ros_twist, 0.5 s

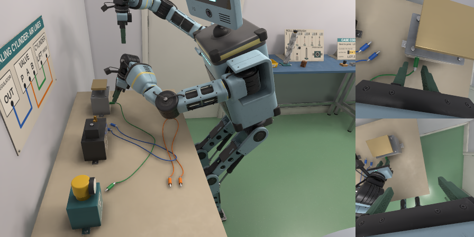R 550 -190 340, 0 -1 -100, 0 -100 1, 110. L 608 -26 83, 40 -2 -91, -2 -100 1, 32. Base. Camera 523 1106 715, -18 -81 -56, -98 17 6

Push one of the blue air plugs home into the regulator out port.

right_twist: {linear: {x: 0.000, y: 0.000, z: 0.000}, angular: {x: 0.00, y: 0.00, z: 0.00}}
right_gripper: {position: 0.110}
left_twist: {linear: {x: 0.009, y: 0.187, z: -0.001}, angular: {x: 0.00, y: -0.05, z: -0.96}}
left_gripper: {position: 0.032}
cmd_vel: {linear: {x: 0.000, y: 0.000}, angular: {z: 0.000}}
